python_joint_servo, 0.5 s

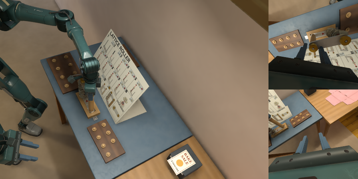R joints 115 68 -119 112 -97 37 18, 540 -256 217, 61 35 -71, 50 -87 0, 39. L joints 93 16 -92 59 -87 90 -113, 587 106 170, 0 0 -100, -40 91 0, 41. Torso joints 385. Base. Camera 904 -462 1131, -12 58 -81, 92 37 13
right.servo_j([2.009, 1.180, -2.085, 1.947, -1.687, 0.650, 0.323])
right.gripper.move(0.039)
left.servo_j([1.626, 0.281, -1.614, 1.030, -1.511, 1.573, -1.978])
left.gripper.move(0.041)
torso.move(0.385)
base.move(0.000, 0.000, 0.000)

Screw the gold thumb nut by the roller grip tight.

left.servo_j([1.679, 0.274, -1.593, 1.013, -1.487, 1.631, -1.986])
